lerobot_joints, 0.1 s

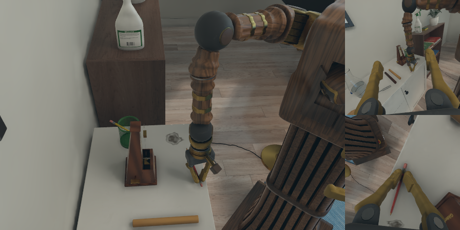R joints 109 14 1 107 136 -3 -25, 403 -288 19, 7 12 -99, 83 -55 -1, 5. L joints 124 42 30 117 58 -48 32, 416 41 371, 4 -100 -5, -100 -4 4, 100. Torso joints 487. Camera 897 -5 837, -56 -46 -68, -65 76 2
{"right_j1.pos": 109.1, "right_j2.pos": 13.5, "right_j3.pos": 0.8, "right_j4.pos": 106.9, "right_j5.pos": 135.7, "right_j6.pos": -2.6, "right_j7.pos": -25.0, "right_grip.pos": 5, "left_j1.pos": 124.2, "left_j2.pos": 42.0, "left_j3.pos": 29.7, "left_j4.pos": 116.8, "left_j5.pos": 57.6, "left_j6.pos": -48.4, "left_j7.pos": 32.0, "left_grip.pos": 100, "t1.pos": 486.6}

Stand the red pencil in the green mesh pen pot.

{"right_j1.pos": 114.5, "right_j2.pos": 13.1, "right_j3.pos": -2.9, "right_j4.pos": 113.3, "right_j5.pos": 137.5, "right_j6.pos": -9.3, "right_j7.pos": -23.6, "right_grip.pos": 6, "left_j1.pos": 124.2, "left_j2.pos": 42.0, "left_j3.pos": 29.7, "left_j4.pos": 116.9, "left_j5.pos": 57.7, "left_j6.pos": -48.4, "left_j7.pos": 31.9, "left_grip.pos": 100, "t1.pos": 486.8}
